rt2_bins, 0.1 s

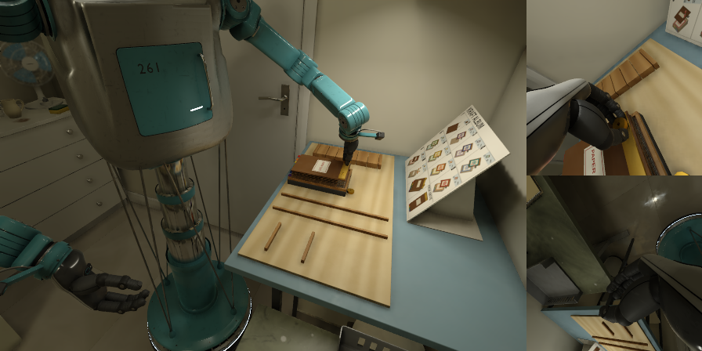R 369 -242 116, 70 72 -2, -4 1 -100, 24, tips 15 27 124, 21 67 125, 5 66 125. L 318 520 91, -1 1 -100, 55 -84 -1, 17, tips 15 -30 124, 24 -61 126, 6 -62 125. Base. Camera 741 -268 540, -64 57 -52, 67 74 -1

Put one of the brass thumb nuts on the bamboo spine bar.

0 128 128 128 128 128 128 190 128 128 128 128 128 128 128 128 128 128 128 128 129 128 111 251 128 128 128 128 128 128 128 128 128 128 128 128
